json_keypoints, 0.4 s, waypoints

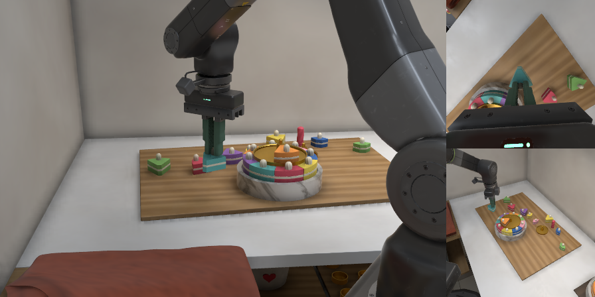R 544 -167 112, 0 1 -100, 99 11 1, 11. Base. Camera -46 599 462, 56 -76 -34, -80 -59 0
{"arm": {"points": [543.2, -168.1, 231.8, 528.5, -169.0, 111.8, 559.1, -165.6, 111.9]}, "base": [0.0, 0.0, 0.000]}

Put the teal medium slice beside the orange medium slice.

{"arm": {"points": [479.0, -242.7, 271.2, 471.4, -236.2, 151.2, 487.5, -248.0, 151.2]}, "base": [-0.1, -0.1, 0.000]}
